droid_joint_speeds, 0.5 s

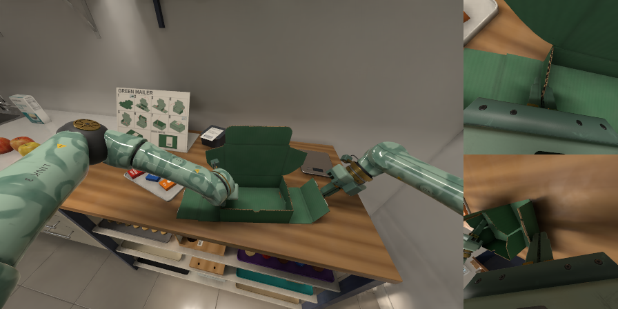R joints 77 47 -78 76 136 -89 39, 533 -228 53, -9 55 -83, 13 -82 -55, 2. L joints 97 26 -117 112 71 -85 133, 499 114 18, 51 7 -85, 14 -99 0, 3. Torso joints 337. Base. Head 11 39. Camera 150 15 504, 76 14 -63, 18 -98 0

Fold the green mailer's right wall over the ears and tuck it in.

[-0.04, -0.07, 0.11, 0.17, 0.18, 0.14, 0.10, 0.59, 0.00, 0.00, 0.00, 0.00, 0.00, 0.00, 0.00, 1.00, 0.000, 0.000, 0.000, 0.000, 0.00, 0.00]
